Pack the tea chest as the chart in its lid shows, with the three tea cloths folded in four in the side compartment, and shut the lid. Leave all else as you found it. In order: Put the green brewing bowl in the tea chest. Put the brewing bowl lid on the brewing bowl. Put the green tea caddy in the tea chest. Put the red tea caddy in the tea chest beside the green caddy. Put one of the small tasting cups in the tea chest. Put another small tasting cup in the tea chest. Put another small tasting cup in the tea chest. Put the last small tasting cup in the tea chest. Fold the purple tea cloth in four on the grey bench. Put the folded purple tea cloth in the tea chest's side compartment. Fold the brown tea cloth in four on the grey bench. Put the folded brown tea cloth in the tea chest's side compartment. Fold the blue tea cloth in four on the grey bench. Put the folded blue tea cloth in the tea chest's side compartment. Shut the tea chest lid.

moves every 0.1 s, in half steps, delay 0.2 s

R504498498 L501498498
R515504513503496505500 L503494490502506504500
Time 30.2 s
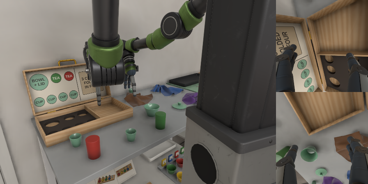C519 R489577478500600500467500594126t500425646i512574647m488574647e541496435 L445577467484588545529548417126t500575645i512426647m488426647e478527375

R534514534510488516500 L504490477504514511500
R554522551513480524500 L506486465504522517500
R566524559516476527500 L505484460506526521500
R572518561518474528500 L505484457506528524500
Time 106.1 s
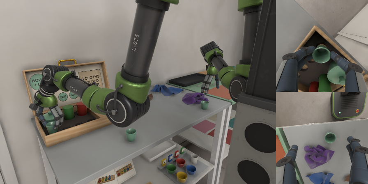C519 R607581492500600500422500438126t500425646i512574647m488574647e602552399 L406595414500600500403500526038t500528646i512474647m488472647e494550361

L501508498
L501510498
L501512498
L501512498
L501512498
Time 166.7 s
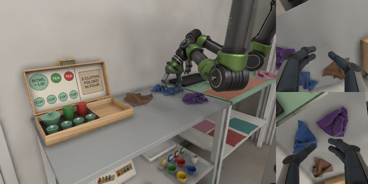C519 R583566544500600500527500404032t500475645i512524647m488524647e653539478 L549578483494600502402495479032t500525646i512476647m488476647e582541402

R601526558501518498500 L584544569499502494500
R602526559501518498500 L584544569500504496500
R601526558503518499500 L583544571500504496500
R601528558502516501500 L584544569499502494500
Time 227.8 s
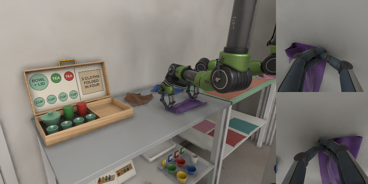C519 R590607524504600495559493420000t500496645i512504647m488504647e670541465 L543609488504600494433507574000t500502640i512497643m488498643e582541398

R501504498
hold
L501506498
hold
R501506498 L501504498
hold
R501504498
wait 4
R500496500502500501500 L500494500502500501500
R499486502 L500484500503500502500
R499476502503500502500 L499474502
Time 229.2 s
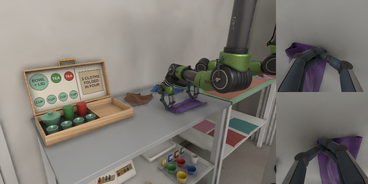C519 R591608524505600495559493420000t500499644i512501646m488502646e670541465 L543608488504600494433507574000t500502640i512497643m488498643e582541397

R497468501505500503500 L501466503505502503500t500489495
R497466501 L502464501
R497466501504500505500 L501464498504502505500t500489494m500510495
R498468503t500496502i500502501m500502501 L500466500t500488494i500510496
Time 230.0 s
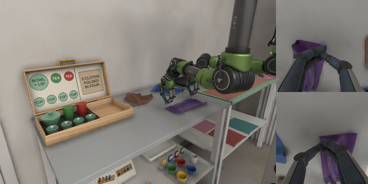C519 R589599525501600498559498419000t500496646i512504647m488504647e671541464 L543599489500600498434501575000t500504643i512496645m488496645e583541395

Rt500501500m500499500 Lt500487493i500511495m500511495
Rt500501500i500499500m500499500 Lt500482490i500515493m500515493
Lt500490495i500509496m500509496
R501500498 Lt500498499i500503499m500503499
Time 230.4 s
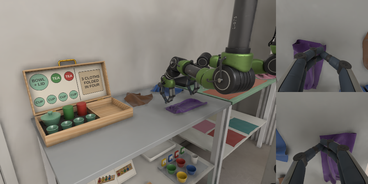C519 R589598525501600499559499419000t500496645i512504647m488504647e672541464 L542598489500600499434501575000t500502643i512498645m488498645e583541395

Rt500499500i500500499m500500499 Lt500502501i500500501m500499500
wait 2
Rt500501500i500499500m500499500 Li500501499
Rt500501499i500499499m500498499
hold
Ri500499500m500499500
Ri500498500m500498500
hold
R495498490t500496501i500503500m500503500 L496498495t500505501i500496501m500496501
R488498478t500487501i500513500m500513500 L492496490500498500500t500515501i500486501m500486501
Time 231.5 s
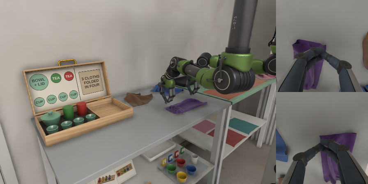C519 R589598525501600499559499419000t500496644i512504647m488504647e672541464 L542598489500600499434501575000t500505644i512496646m488496646e583541395

R482496468t500484501i500516500m500515500 L487494487500496500500t500520501i500480501m500480501
R478496463502500501500t500482500i500518500m500518500 L485492486502494501500t500519501i500481500m500481500
R478496463t500489500 L485492486i500487500m500487500
R478498463 L485492486502494501500
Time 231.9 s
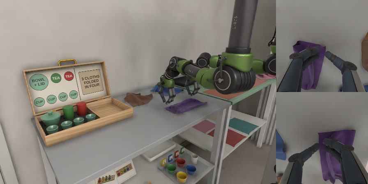C519 R587598522501600499559499419014t500484645i512514646m488514646e672541464 L541598488501600499433501574019t500519645i512483647m488483647e584541394

R478498463 L485494486t500502500
R478498463 L485494486500496500500
R478500463 L485494486500496500500
R477500465 L485492486500496500500
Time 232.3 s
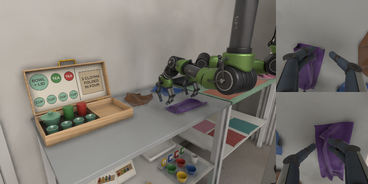C519 R583598515500600500559499419031t500476645i512524646m488524646e672541465 L538597485500600500431500572037t500528646i512474647m488474647e584541393

R476500464 L485492486500496500500
R476500464 L485492486499494502500
R477502465502500501500 L487492487
R476504466 L487492487502494501500
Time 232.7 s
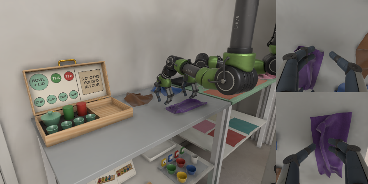C519 R579598510501600500559500419031t500476645i512524646m488524646e670541465 L535596483500600500429500571037t500528646i512474647m488474647e585541393

R483504475
R491502485 L494496494
L498498496500500500500
hold
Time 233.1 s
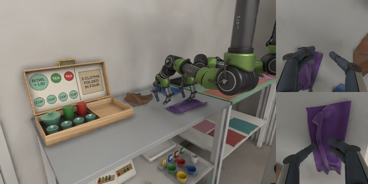C519 R576599506500600501559500419031t500476645i512524646m488524646e669541466 L534595482500600500427500569037t500528646i512474647m488474647e585541392

hold
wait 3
R501508498498500499500
R501518498497500498500
R503526499
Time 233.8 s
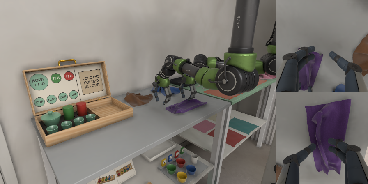C519 R576599505500600500559500419031t500476645i512524646m488524646e669541466 L533595482500600500428500569037t500528646i512474647m488474647e585541392

R502528501496500500500
R502530501496500500500
R501528498497498498500
R501520498
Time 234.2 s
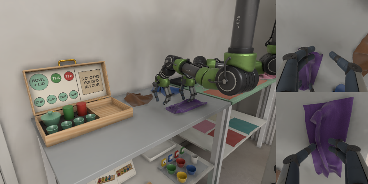C519 R576602505501600499559498419031t500476645i512524646m488524646e668541466 L533595482500600500428500569037t500528646i512474647m488474647e585541392

R501510498498500499500
hold
hold
hold
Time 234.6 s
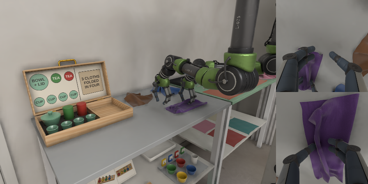C519 R576606505502600497560496420031t500476645i512524646m488524646e667541466 L533595482500600500428500569037t500528646i512474647m488474647e585541392

Rt500504500i500495500m500495500
hold
Rt500504500
Rt500504500i500495500m500495500
Rt500504500i500495500m500495500
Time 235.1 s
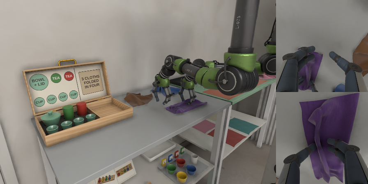C519 R576606505502600496559496420026t500478645i512521646m488521646e667541466 L533595482500600500428500569037t500528646i512474647m488474647e585541392

Rt500504500
Rt500504500i500495500m500495500
Rt500504500i500495500m500495500
Rt500504500i500495500
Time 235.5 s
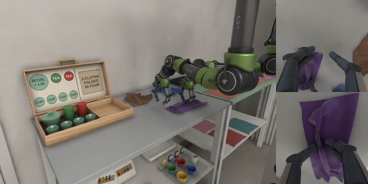C519 R576606505502600496559496420016t500482645i512516646m488516646e667541466 L533595482500600500428500569037t500528646i512474647m488474647e585541392

Rt500504500i500495500m500495500
Rt500504500i500495500m500495500
Rt500504500i500495500m500495500
Rt500504500i500495500m500495500
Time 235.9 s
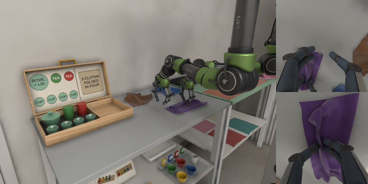C519 R576606505502600496559496420006t500488645i512510647m488511647e667541466 L533595482500600500428500569037t500528646i512474647m488474647e585541392

Rt500504500i500495500m500495500
Rt500505500i500495500m500495500
Rt500506500i500494500m500494500
Rt500506498i500495498m500495498
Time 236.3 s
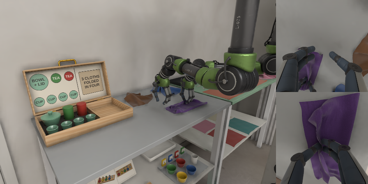C519 R576606505502600496559496420000t500490646i512506648m488506648e667541466 L533595482500600500428500569037t500528646i512474647m488474647e585541392

Rt500516492i500487494m500487494
Rt500524486i500480489m500480489
Rt500526485i500478489m500479489
hold
hold
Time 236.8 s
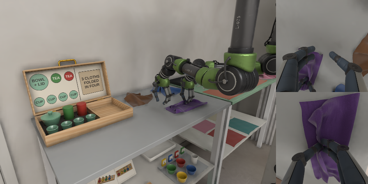C519 R576606505502600496559496420000t500492646i512505648m488505647e667541466 L533595482500600500428500569037t500528646i512474647m488474647e585541392

Ri500479489
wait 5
R504490498502500501500
R505480496503500502500
R505472496
R503468495505500503500
R504468493
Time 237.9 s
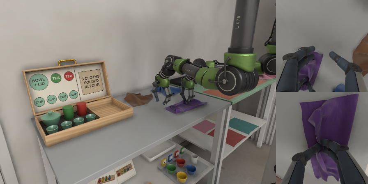C519 R576605505502600497559497420000t500492646i512504648m488504647e668541466 L533595482500600500428500569037t500528646i512474647m488474647e585541392

R506470494503500502500
hold
R504488498502500501500
hold
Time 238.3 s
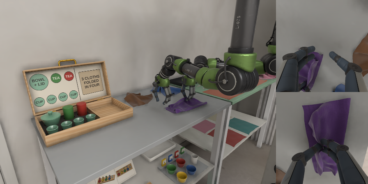C519 R577600504500600499559499419000t500492646i512504648m488504647e670541465 L533595482500600500428500569037t500528646i512474647m488474647e585541392

hold
hold
hold
hold
hold
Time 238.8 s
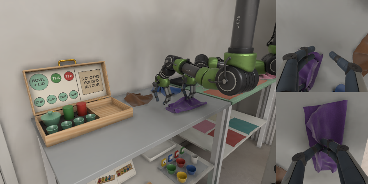C519 R577599504500600500559500419000t500492646i512504648m488504647e670541465 L533595482500600500428500569037t500528646i512474647m488474647e585541392

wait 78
R502498497
R506490490
R511480483
R515472479
R518468476
R519468474
R520470472
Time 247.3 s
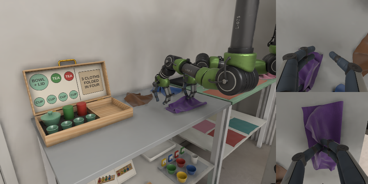C519 R578596502500600500559500420000t500492646i512504648m488504647e672541465 L533595482500600500428500569037t500528646i512474647m488474647e585541392

R520472472
R522476472
R523480467501498498500
R524484465
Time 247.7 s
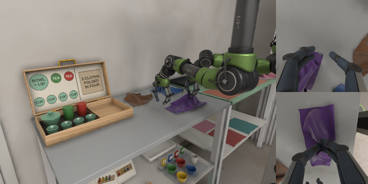C519 R581592498500600500559500419000t500492646i512504648m488504647e675541464 L533595482500600500428500569037t500528646i512474647m488474647e585541392

R526486466
R526488466500500500500
R526490466
R527494465
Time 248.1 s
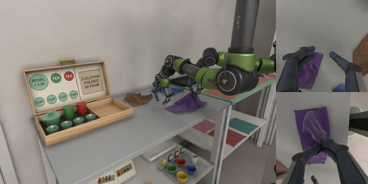C519 R585589493500600501560500420000t500492646i512504648m488504647e680540464 L533595482500600500428500569037t500528646i512474647m488474647e585541392

R527498465
R527502465
R527506465
R526510466
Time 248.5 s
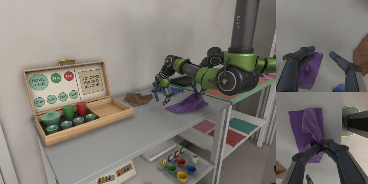C519 R588588488500600501560501420000t500492646i512504648m488504647e684540464 L533595482500600500428500569037t500528646i512474647m488474647e585541392

R526514466
R525518468
R525518468
R523518470
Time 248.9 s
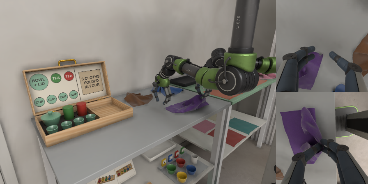C519 R592589483500600501560501420000t500492646i512504648m488504647e689539465 L533595482500600500428500569037t500528646i512474647m488474647e585541392

R518512478
hold
R506502494
hold
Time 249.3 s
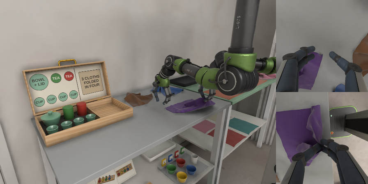C519 R596592478500600501560501420000t500492646i512504648m488504647e692538466 L533595482500600500428500569037t500528646i512474647m488474647e585541392

hold
hold
hold
hold
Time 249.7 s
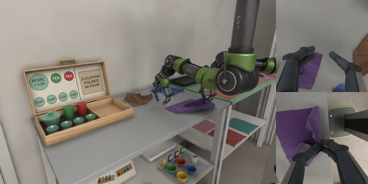C519 R596592478500600501560500420000t500492646i512504648m488504647e693538466 L533595482500600500428500569037t500528646i512474647m488474647e585541392

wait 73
R504510493
R509520489
R511530486
R512532484
R512532484497500501500
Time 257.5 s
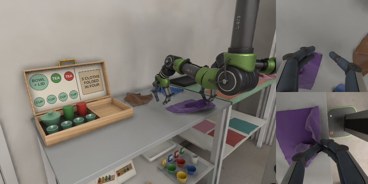C519 R597594477500600501560500420000t500492646i512504648m488504647e693538467 L533595482500600500428500569037t500528646i512474647m488474647e585541392

R511530486
R509522489
hold
hold
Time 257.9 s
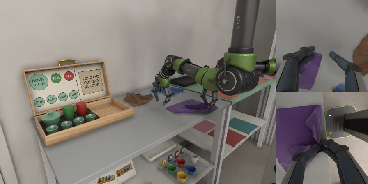C519 R599600475500600500560500420000t500492646i512504648m488504647e695538467 L533595482500600500428500569037t500528646i512474647m488474647e585541392

hold
hold
R503500499
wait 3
Rt500517490i500487492m500488493
Rt500499497i500505497m500505498
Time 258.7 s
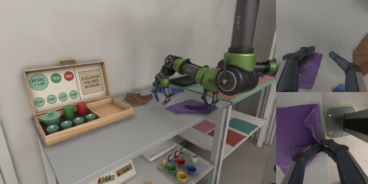C519 R599601474500600499560499420000t500492646i512504648m488504647e695537468 L533595482500600500428500569037t500528646i512474647m488474647e585541392

Rt500484500i500516499m500517500
Rt500481501i500519500m500519500
Rt500482502i500519501m500519501
Rt500492500i500510500m500510500
Rt500498500i500504500m500504500
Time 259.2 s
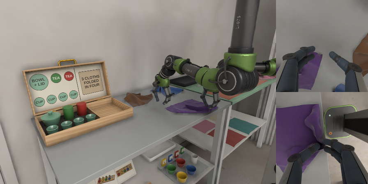C519 R599601474500600499560499420023t500478646i512518646m488518647e695537468 L533595482500600500428500569037t500528646i512474647m488474647e585541392

hold
hold
hold
hold
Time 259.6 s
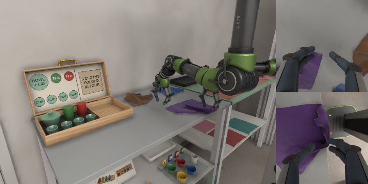C519 R599601474500600499560499420034t500474646i512525646m488525647e695537468 L533595482500600500428500569037t500528646i512474647m488474647e585541392

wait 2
R500480500 L506500501500502500500t500497499i500503499m500502499
R501460503502502501500 L511502502t500494499i500505499m500505499
R501446510 L515504502500504500500t500498500i500502500m500502500
R501444517 L515504502t500496499i500504499m500504499
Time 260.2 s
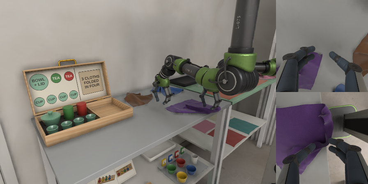C519 R599600474500600499560499420034t500474646i512525646m488525647e695537468 L534595482500600500428500569036t500527646i512474647m488474647e585541392

R498454529 L515502502500504500500t500502500i500498500m500499500
R497464543 L517502503498504499500
R495478553 L517502503498506499500t500502501i500498501m500498501
R495490558 L517504503
